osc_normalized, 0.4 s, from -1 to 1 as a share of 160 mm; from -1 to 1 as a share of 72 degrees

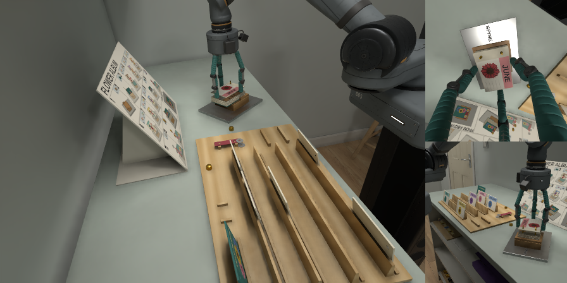R 445 -328 78, -1 0 -100, -93 38 1, 87. Camera 606 514 461, -9 -81 -58, -98 17 -9

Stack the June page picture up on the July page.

[0.001, 0.000, -0.050, -0.001, -0.005, -0.006, -0.19]
